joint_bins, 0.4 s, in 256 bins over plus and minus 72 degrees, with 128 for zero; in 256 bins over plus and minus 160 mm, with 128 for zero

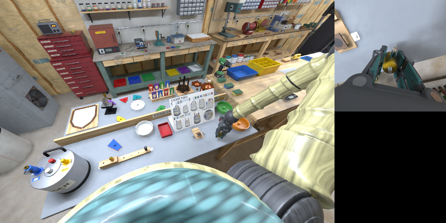R joints 141 59 -23 120 -101 -22 77, 417 -587 64, 1 0 -100, -57 -82 -1, 27. Torso joints 815. Base. Head -20 48. Camera 124 -37 862, 63 -22 -75, -34 -94 -1

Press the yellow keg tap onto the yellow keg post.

122 122 141 137 117 123 122 0 128 128 128 128 128 128
